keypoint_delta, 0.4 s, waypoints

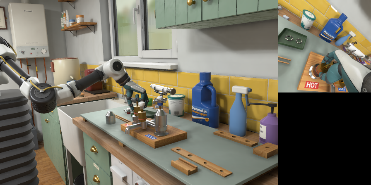R -21 267 1091, 0 100 1, 96 0 29, 29, tips 15 25 124, 24 69 125, 6 68 125, -10 40 59, -21 41 53. Base. Camera 416, -1 18 98, 100 4 0

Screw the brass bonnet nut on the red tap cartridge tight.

R501499501521500533480500464t502522493i499489497m500491497r500501499l500501499 B500500500
